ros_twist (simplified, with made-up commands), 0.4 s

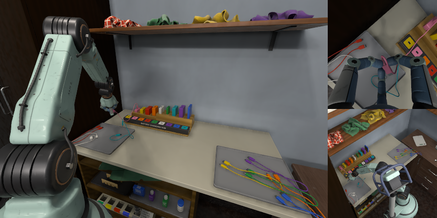R 553 307 145, 37 29 -88, 37 -92 -15, 10, tips 0 -7 131, 15 9 132, -14 6 131. Base. Camera -144 -360 551, 85 35 -40, 38 -93 0

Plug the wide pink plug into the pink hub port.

twist: {linear: {x: 0.120, y: -0.070, z: 0.034}, angular: {x: 0.61, y: -0.28, z: -0.99}}
gripper: {position: 0.000}
thumb: {thumb_x: 0.000, thumb_y: 0.000, thumb_z: 0.000}
index: {index_x: 0.000, index_y: 0.000, index_z: 0.000}
middle: {middle_x: 0.000, middle_y: 0.000, middle_z: 0.000}
cmd_vel: {linear: {x: 0.000, y: 0.000}, angular: {z: 0.000}}
